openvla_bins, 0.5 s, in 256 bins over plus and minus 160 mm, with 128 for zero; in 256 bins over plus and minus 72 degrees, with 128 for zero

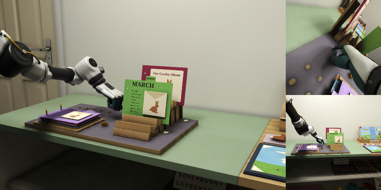R -115 80 1298, 2 97 23, 97 4 -25, 0, tips 33 78 94, 29 112 120, 5 40 64, -10 37 59, -22 37 54. Base. Camera 400, -1 -97 -23

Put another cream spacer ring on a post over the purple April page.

113 121 132 128 131 128 0 128 128 128 127 127 129 128 128 128 128 128 128 128 128 128 128 128 128
